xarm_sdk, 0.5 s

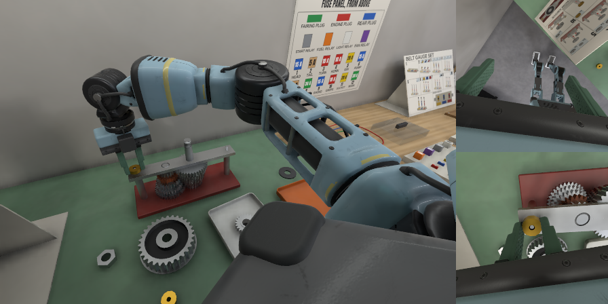R 609 -272 133, 1 0 -100, -36 -93 0, 27. L 425 261 399, 0 0 -100, 0 -100 0, 110. Base. Head -54 36. Camera 155 -71 492, 48 -65 -58, -81 -59 0
right.set_servo_cartesian([609.1, -271.6, 133.5, -179.9, -0.7, -21.0])
right.set_gripper_position(208)
left.set_servo_cartesian([425.0, 260.6, 398.7, -180.0, 0.0, 0.0])
left.set_gripper_position(850)
base.move(0.0, 0.0, 0.0)
head.move(-53.7, 35.7)

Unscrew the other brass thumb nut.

right.set_servo_cartesian([609.7, -272.4, 133.6, -180.9, -0.2, 17.9])
right.set_gripper_position(0)
left.set_servo_cartesian([425.3, 260.7, 398.4, -180.0, 0.0, 0.0])
base.move(-0.1, -0.1, 0.0)
head.move(-53.6, 35.7)
